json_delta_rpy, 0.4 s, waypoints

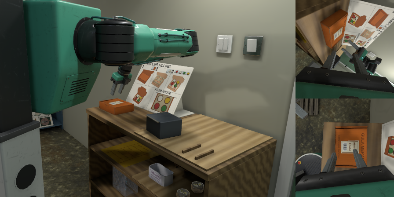R 632 54 914, 13 40 -90, 96 -29 1, 48. L 591 204 950, 33 -87 -36, 41 -20 89, 50. Base. Camera -553 -598 1216, 90 35 -24, 37 -93 3

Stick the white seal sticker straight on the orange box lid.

{"right": {"position": {"x": -13.8, "y": -44.6, "z": 56.8}, "rotation": {"roll": 0.0, "pitch": 0.2, "yaw": 0.1}, "grip": 0.46}, "left": {"position": {"x": -0.1, "y": -0.7, "z": -0.1}, "rotation": {"roll": 0.1, "pitch": 0.0, "yaw": 0.0}}}
